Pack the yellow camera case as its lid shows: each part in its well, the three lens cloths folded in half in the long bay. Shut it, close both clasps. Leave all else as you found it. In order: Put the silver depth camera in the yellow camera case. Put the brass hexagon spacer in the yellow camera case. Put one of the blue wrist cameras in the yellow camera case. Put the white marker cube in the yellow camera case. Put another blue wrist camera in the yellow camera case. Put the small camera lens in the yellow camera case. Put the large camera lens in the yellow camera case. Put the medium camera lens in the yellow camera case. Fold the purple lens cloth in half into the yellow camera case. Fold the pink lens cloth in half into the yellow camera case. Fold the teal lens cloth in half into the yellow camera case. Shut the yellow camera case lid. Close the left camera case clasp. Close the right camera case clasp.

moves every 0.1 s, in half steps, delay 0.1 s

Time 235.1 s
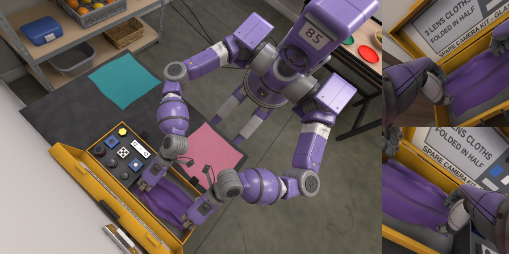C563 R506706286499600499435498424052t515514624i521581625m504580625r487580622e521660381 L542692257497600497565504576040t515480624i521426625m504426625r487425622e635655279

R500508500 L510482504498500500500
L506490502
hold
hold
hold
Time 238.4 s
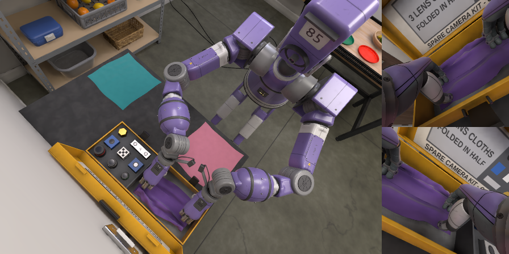C563 R508708287499600499434499425034t515522624i521571625m504572625r487573622e521661382 L541707261499600499565502576031t515476624i521430625m504430625r487430622e634662282

hold
Rt500498500i501502500
R500500502t500498500m500501500 L502500500
R502496502 L502500502
R502496502
R502498504t500501500i499499500 L500502502
R502504502t500501500
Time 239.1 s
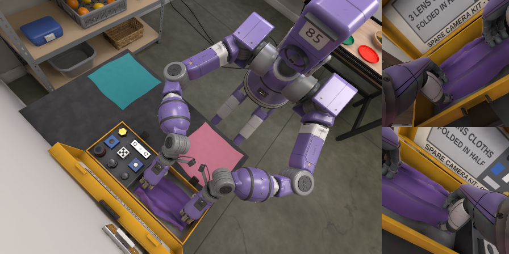C563 R508707287499600499434499425038t515521624i521573625m504573625r487573622e521660382 L542707261499600499565502576031t515476624i521430625m504430625r487430622e634662282

R500506500 L500504500
R500506500
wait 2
Li500501500
R500506500i501500500 L500506500
R500508500
L500508500t500500501
R500510500 Lm499500501
L500510500
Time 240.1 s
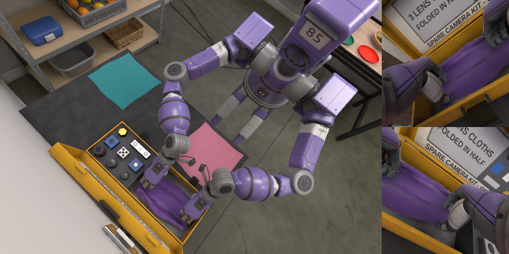C563 R508708287499600499434499425036t515521624i521572625m504572625r487573622e521661382 L542708261499600499565502576030t515476625i521431625m504431625r487430622e634662282

hold
Rm500500501
Ri499500500 Li501500500
Lt501500500
Lm501499500
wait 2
Rt500505500i500495500m500494500r500495500 Lt501494500i499505500m500505500r500505500
hold
Rr500495500 Lm500505500r500506500
R500512500t500504500i500495500m500495500r500494500 L500510498t500495500i500505500m500505500r500506500
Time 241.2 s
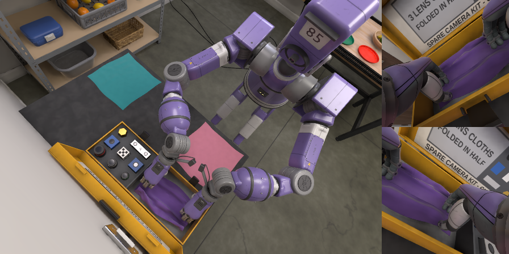C563 R508708287499600499434498424028t515525624i521568625m504567625r487568622e521661382 L542708261499600499565502576021t515471625i521435625m504435625r487435622e634662282

Rt500504500m500495500 Lt500495500i500505500m500505500r500506500
Ri500495500m500495500r500494500 Lt500495500i500505500m500505500r500506500
Rt501505500i500495500m500495500r500494500 Lt500495500i500505500m500505500r500506500
R500510502t501505500i500495500m500495500r500494500 Lt500495500i500505500m500505500r500506500
Rt501505500i500495500m500495500r500494500 Lt500495500i500505500m500505500r500506500
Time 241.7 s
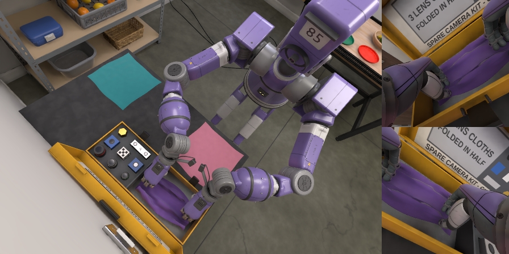C563 R508708287499600499434499424016t515529624i521560625m504559625r487559622e521661382 L541708261498600498565502576008t515465625i521442626m504443625r487444622e634662282

Rt500505500i500495500m500495500r500494500 Lt500494500i500506500m500505500r500506500
R498510500t500505500i501495500m500495500r500494500 Lt500493500i500506500m500505500r500506500
Rt500505500i501495500m500495500r500494500 Lt500492499i500507499m500505500r500505499
Rt500505500i500495500m500495500r500494500 L502510500t500492499i500508498m500505500
R500512500t500506500i500494500m500495500r500495499 Lt501496499m500506500
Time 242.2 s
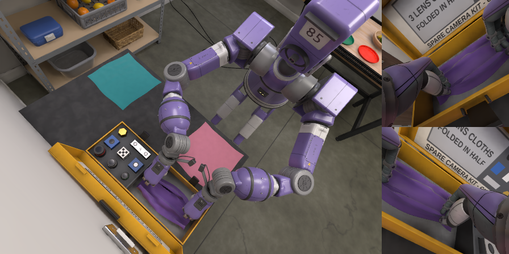C563 R508708287499600499434498424004t515534625i521554626m504552625r487550622e521661382 L541707261498600498565502576000t514461626i521448626m504449626r487452621e634662282

Rt500507500i500494499m500495500 Lt502484495i499510497m500504498
Rt500505499i500497499m500499500 Lt503471488i498516493m501507495
R498512502t501518494i499490496m500495498 Lt505461481i497521490m501509494
R498510502t503530488i498482493m501491496
Rt504537482i497478490m501489494
